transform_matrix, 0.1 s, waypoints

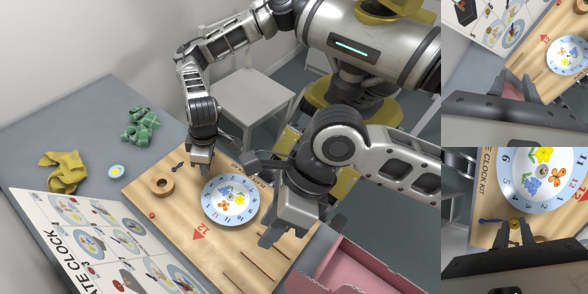R 420 -153 776, 0 0 -100, 79 61 0, 23. L 510 113 948, 35 -8 -93, -81 -52 -26, 35. Base. Camera 693 193 1387, -44 -46 -77, -72 70 -1
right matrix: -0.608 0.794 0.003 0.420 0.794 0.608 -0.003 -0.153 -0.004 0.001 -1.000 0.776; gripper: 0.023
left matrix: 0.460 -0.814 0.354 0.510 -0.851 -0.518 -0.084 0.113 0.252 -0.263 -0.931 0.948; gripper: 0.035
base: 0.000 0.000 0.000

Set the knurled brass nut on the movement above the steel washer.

right matrix: -0.674 0.739 -0.001 0.421 0.739 0.674 0.000 -0.140 0.000 -0.001 -1.000 0.779; gripper: 0.000
left matrix: 0.459 -0.815 0.353 0.510 -0.853 -0.516 -0.083 0.112 0.250 -0.263 -0.932 0.948
